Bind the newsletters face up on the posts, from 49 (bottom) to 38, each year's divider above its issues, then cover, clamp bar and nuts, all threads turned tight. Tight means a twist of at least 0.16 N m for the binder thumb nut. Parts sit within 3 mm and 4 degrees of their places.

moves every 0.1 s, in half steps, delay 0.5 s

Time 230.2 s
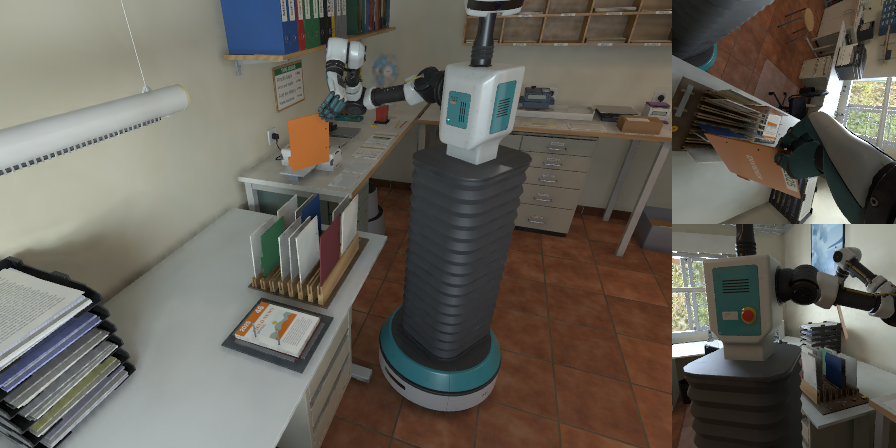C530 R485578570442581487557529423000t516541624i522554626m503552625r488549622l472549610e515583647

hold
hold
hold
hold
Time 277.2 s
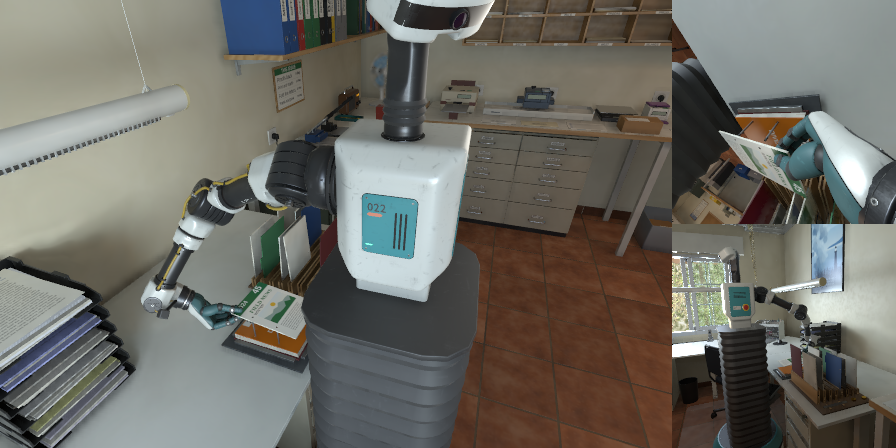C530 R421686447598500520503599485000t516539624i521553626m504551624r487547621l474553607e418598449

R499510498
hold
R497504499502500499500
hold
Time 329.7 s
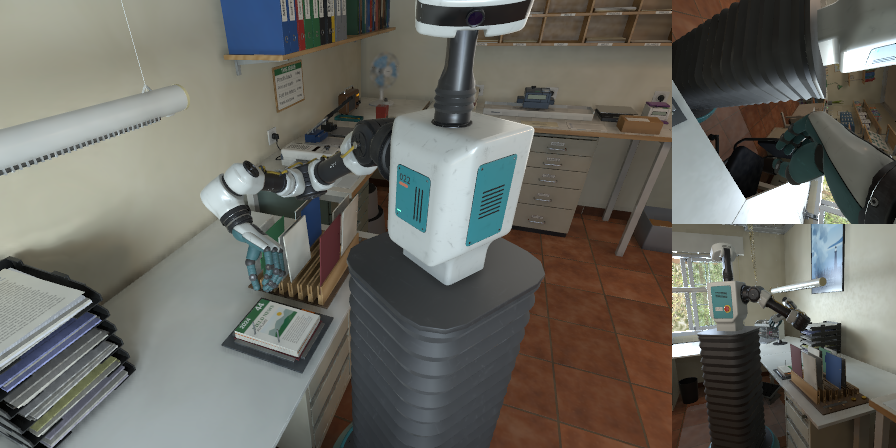C530 R455628410493582443599500488014t515532624i521561625m504561625r487562621l473564609e474607499

B460473483
B459473483
B459473483
B461474484
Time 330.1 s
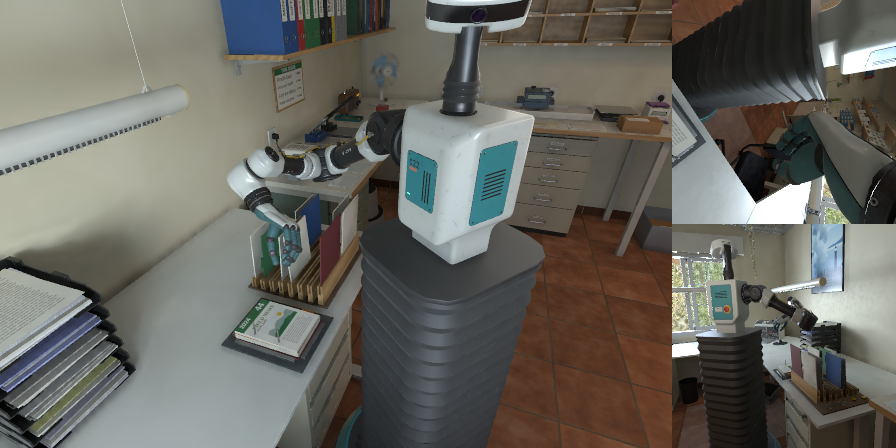C530 R462628434490582444599500483014t515532624i521561625m504561625r487562621l473564609e485603521

B462474484
B464476485
B466477486
B468478487
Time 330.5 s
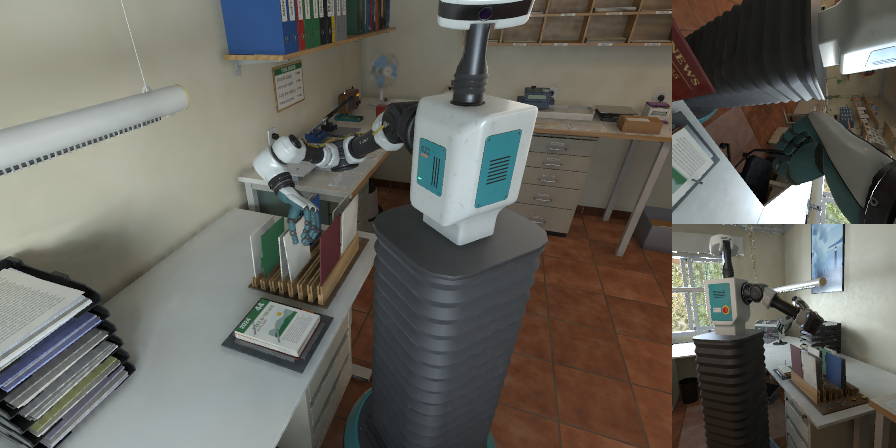C530 R472628456488582444598500478014t515532624i521561625m504561625r487562621l473564609e499604542

B471480488
B474482489
B477484491
B481487492
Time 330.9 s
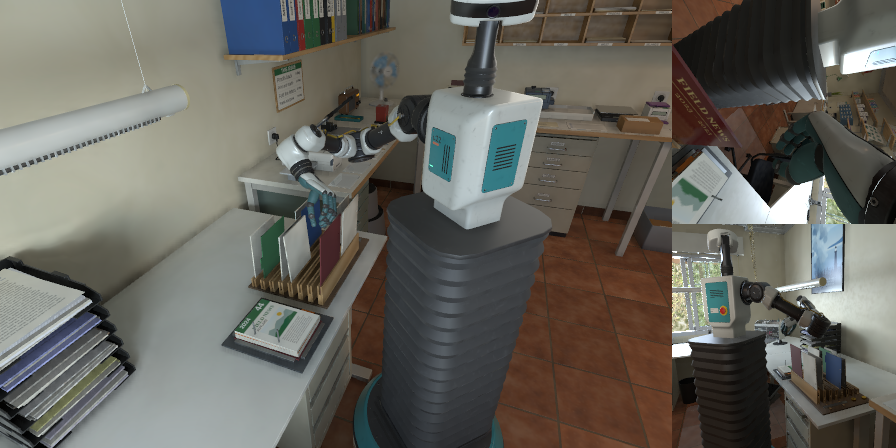C530 R483628477485582445597500474014t515532624i521561625m504561625r487562621l473564609e513604562

B484489494
B488492495
B492495497
hold
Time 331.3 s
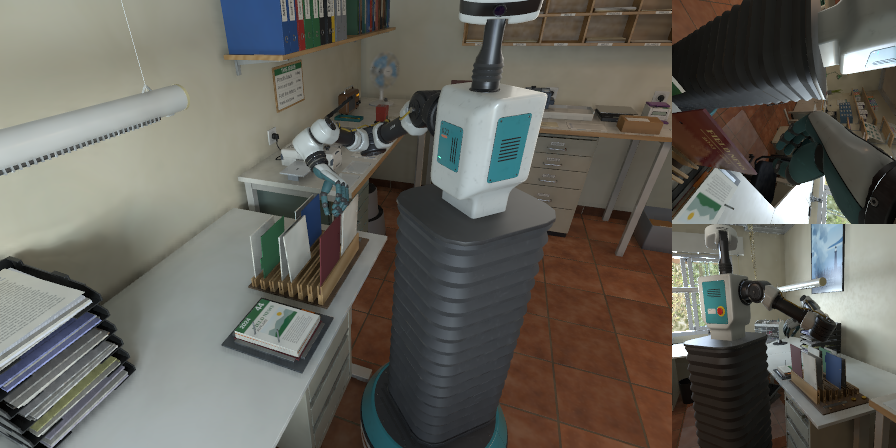C530 R491628492483582445596500471014t515532624i521561625m504561625r487562621l473564609e525604577

B498497499
B496493499
B492488499
B488483499
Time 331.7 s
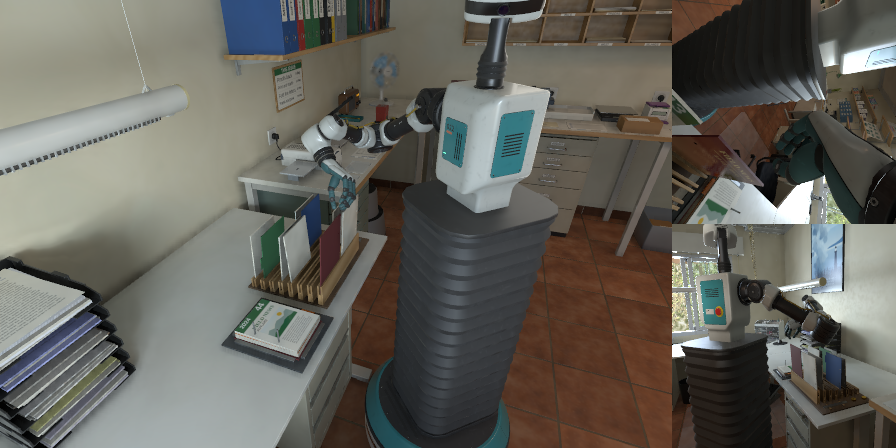C530 R495628500482582445595500469014t515532624i521561625m504561625r487562621l473564609e532604585

B484478498
B481473498
B479470498
B477468497
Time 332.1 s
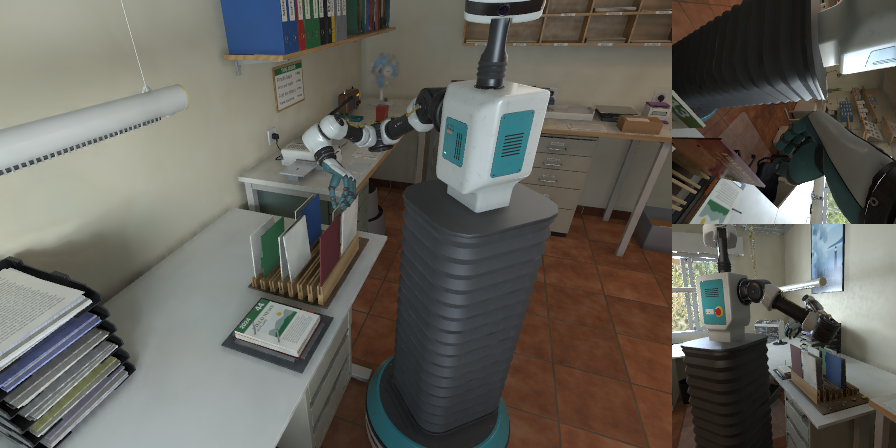C530 R496628501482582446595500469014t515532624i521561625m504561625r487562621l473564609e533604587

B476466497
B476465497
B475465497
B476467497
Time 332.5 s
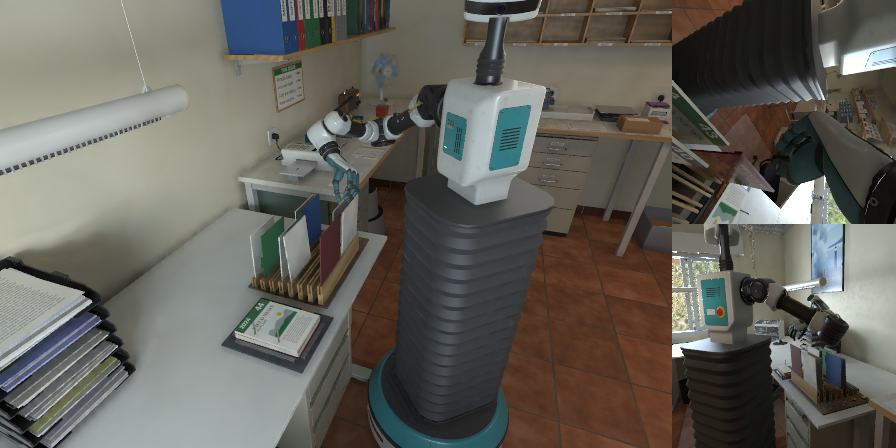C530 R499628515482582446595500468014t515532624i521561625m504561625r487562621l473564609e537603598

B478469497
B481472498
B483476498
B486480498
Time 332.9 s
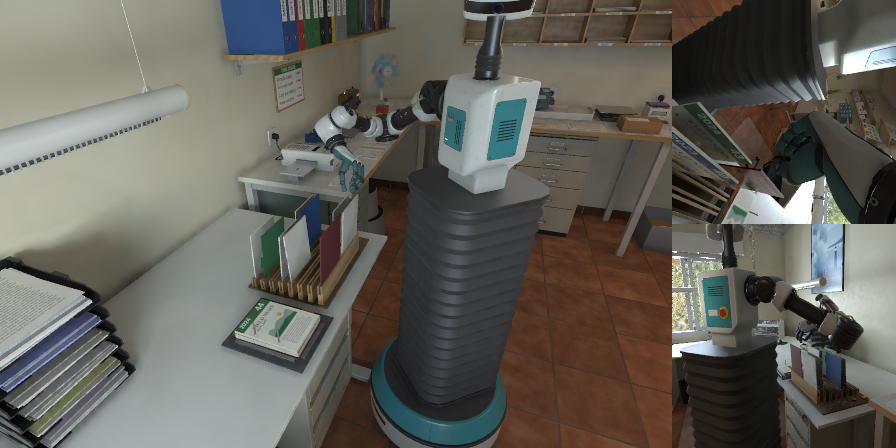C530 R504628532481582446595500467014t515532624i521561625m504561625r487562621l473564609e542604615

B489485498
B493491499
hold
hold
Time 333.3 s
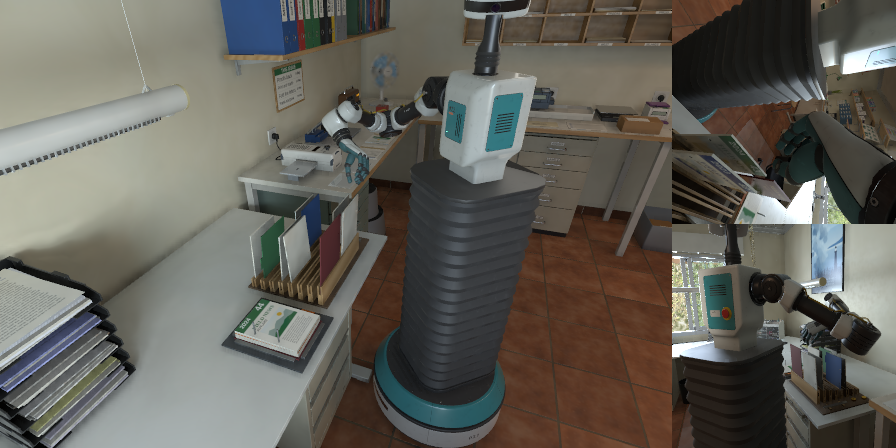C530 R509628548481582446594500467014t515532624i521561625m504561625r487562621l473564609e547604631

hold
hold
hold
hold
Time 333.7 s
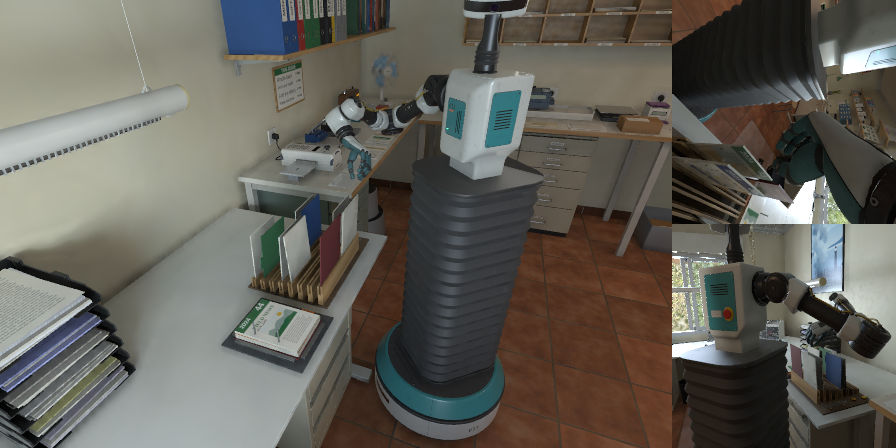C530 R511628555481582446594500466014t515532624i521561625m504561625r487562621l473564609e550604638

hold
hold
hold
hold
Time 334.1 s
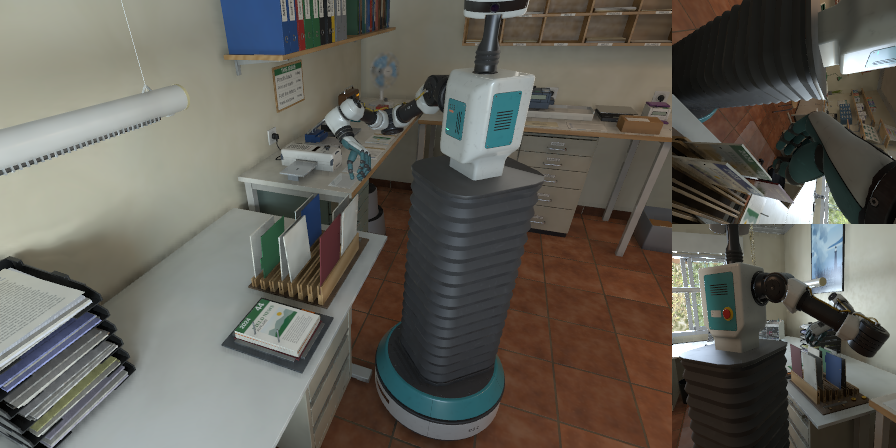C530 R510628554481582446594500466014t515532624i521561625m504561625r487562621l473564609e550604639

hold
R499508498
R497518499499498498500
R497536499499496494500
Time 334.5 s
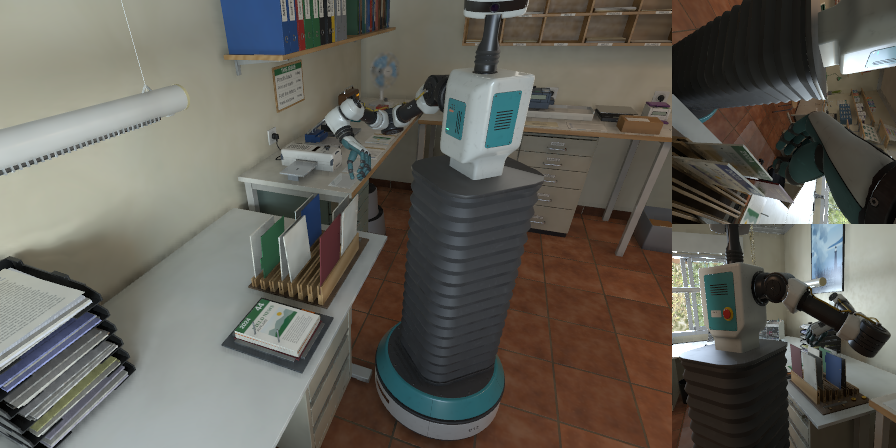C530 R510628554481582446594500466014t515532624i521561625m504561625r487562621l473564609e550604639

R497548502498494492500
R498558501498494492500
R498560501499494494500
R499552498500496496500
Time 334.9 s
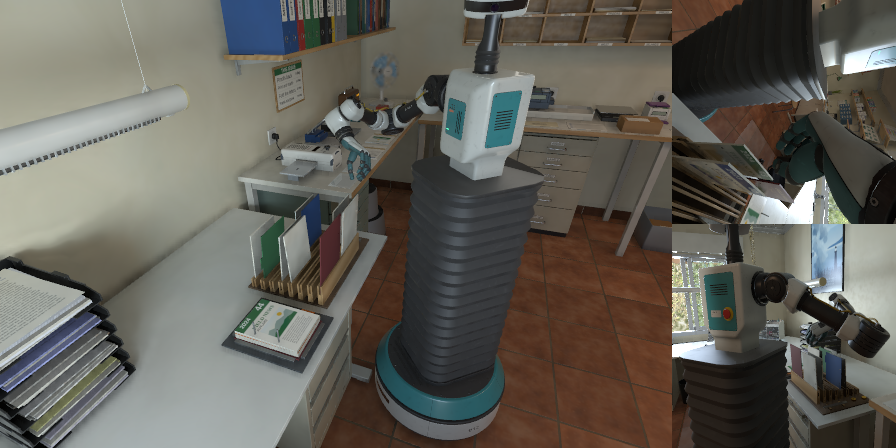C530 R510629554481582446594500466014t515532624i521561625m504561625r487562621l473564609e550604639

R499544498
R499534498
R498528501502500499500
R498522501
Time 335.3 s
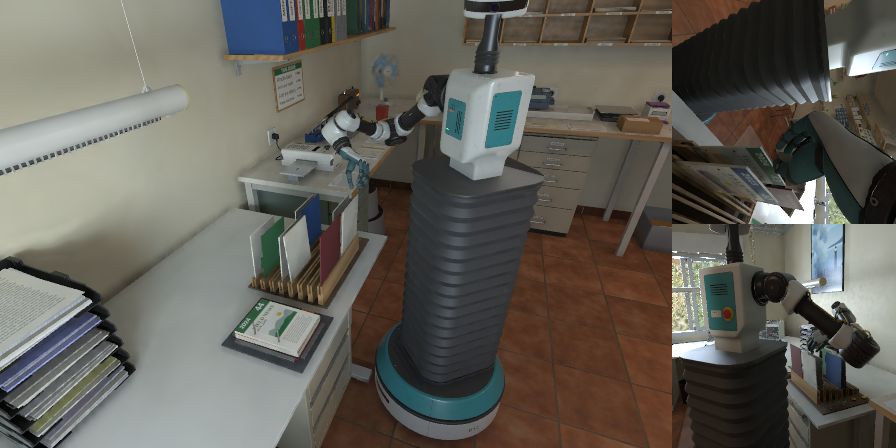C530 R510639555487582444595495470014t515532624i521561625m504561625r487562621l473564609e553613633

R497516499
R497510499
R497504499
R499500498
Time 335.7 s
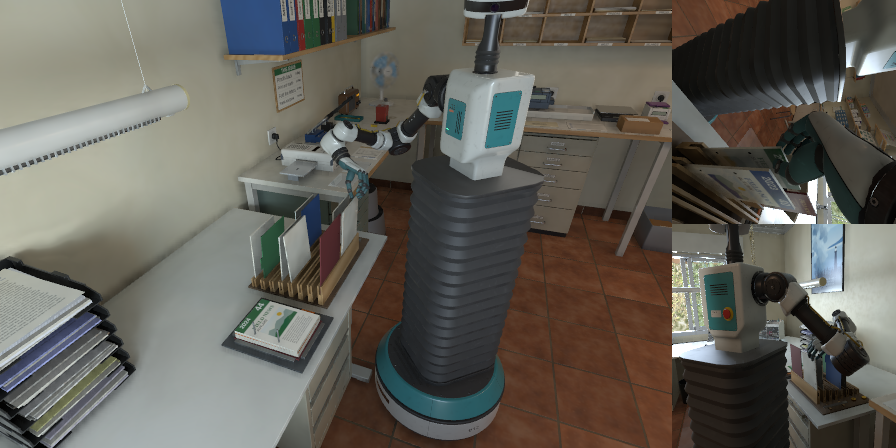C530 R509648555489582443596493472014t515532624i521561625m504561625r487562621l473564609e556621627

hold
hold
hold
hold
